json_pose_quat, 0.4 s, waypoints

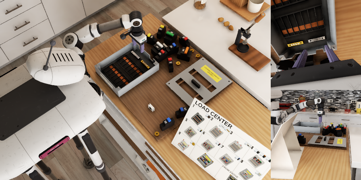R 672 158 100, 0 -1 -100, 0 100 -1, 60. Base. Camera -8 -806 1476, 30 45 -84, 78 -62 -6
{"arm": {"position": [0.672, 0.158, 0.100], "rotation": [0.000, 0.002, 1.000, -0.003], "gripper": 0.060}, "base": [0.000, 0.000, 0.000]}

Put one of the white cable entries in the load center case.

{"arm": {"position": [0.827, 0.105, 0.101], "rotation": [0.000, 0.012, 1.000, 0.000], "gripper": 0.044}}
